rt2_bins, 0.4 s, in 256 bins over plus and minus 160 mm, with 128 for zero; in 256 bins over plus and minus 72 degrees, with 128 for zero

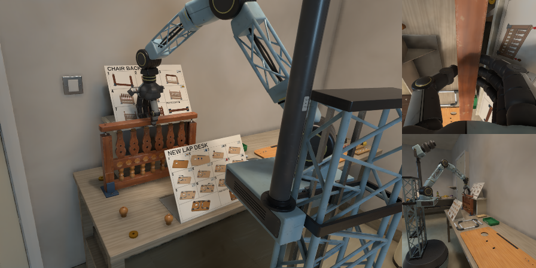R 683 368 1073, 7 -3 -100, 98 19 6, 40, tips 0 -35 175, 30 28 178, 0 29 178, -30 29 178. Base. Camera -519 640 1469, 85 -38 -35, -39 -92 6

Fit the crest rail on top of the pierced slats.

0 128 128 122 128 128 128 213 128 128 128 128 128 128 128 128 128 128 128 128 128 128 128
